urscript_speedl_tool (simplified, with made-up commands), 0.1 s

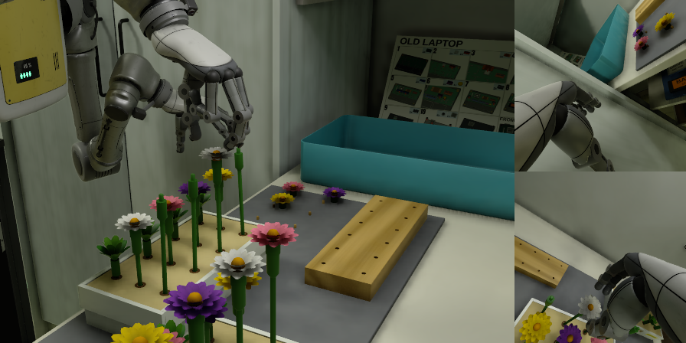R -60 214 749, 1 100 0, 79 -1 -61, 50, tips 13 18 134, 25 84 136, 6 84 136, -11 44 71. L -123 388 1269, 18 92 34, -98 21 -4, 104, tips 9 10 133, 25 -112 135, 6 -113 135, -11 -113 131. Base. Camera 459, 0 34 94, 100 1 0

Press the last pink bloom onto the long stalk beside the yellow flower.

right: speedl(in_tool([0.082, -0.021, -0.093, 0.00, 0.00, 0.00]), a=5)
right: rq_move(131)
right: set_thumb([0.000, 0.000, 0.000])
right: set_index([0.000, 0.000, 0.000])
right: set_middle([0.000, 0.000, 0.000])
right: set_ring([0.000, 0.000, 0.000])
left: speedl(in_tool([0.000, 0.000, 0.000, 0.00, 0.00, 0.00]), a=5)
left: rq_move(0)
left: set_thumb([0.000, 0.000, 0.000])
left: set_index([0.000, 0.000, 0.000])
left: set_middle([0.000, 0.000, 0.000])
left: set_ring([0.000, 0.000, 0.000])
set_base([0.000, 0.000, 0.00])
